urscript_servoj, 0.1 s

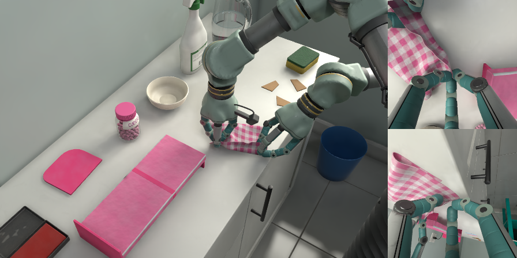R joints 74 -22 -89 70 -122 64 76, 372 366 821, -4 59 -81, -100 1 7, 11, tips 0 -25 147, 7 4 146, -7 4 146. L joints 116 2 129 100 44 58 67, 415 476 839, -8 2 -100, -95 31 8, 0, tips 0 7 150, 6 -6 145, -5 -5 145. Torso joints 279. Camera -219 665 1593, 66 -13 -74, -19 -98 0
servoj([1.3001, -0.3759, -1.5580, 1.2279, -2.1207, 1.1215, 1.3203]) # right
rq_move(235) # right
set_thumb([0.000, -0.025, 0.147]) # right
set_index([0.007, 0.004, 0.146]) # right
set_middle([-0.007, 0.004, 0.146]) # right
servoj([2.0215, 0.0309, 2.2449, 1.7500, 0.7663, 1.0042, 1.1629]) # left
rq_move(255) # left
set_thumb([0.000, 0.007, 0.150]) # left
set_index([0.006, -0.006, 0.145]) # left
set_middle([-0.005, -0.005, 0.145]) # left
set_torso([0.279])

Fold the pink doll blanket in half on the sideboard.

rq_move(255) # right
set_thumb([0.000, -0.010, 0.146]) # right
set_index([0.002, 0.002, 0.143]) # right
set_middle([-0.002, 0.002, 0.143]) # right
set_thumb([0.000, 0.000, 0.147]) # left
set_index([0.003, -0.002, 0.143]) # left
set_middle([-0.002, -0.001, 0.143]) # left
